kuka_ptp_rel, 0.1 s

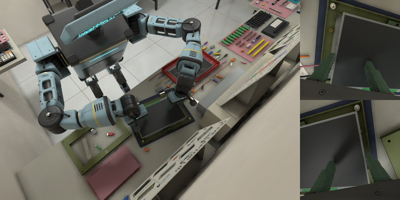R joints 121 20 -89 93 90 -81 82, 526 -21 58, 2 16 -99, -16 -97 -16, 61. L joints 130 39 -102 91 103 -77 41, 561 187 59, -3 -15 -99, -15 -98 16, 61. Torso joints 335. Base. Camera 880 -167 907, -44 27 -86, 57 82 -4

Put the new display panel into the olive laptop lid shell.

R: PTP_REL {A1 -0.25, A2 -0.21, A3 -0.14, A4 -0.19, A5 -0.27, A6 0.19, A7 0.02}
R: GRIP(59.7)
L: PTP_REL {A1 -0.33, A2 0.18, A3 -0.05, A4 -0.02, A5 -0.23, A6 0.25, A7 -0.21}
L: GRIP(59.7)
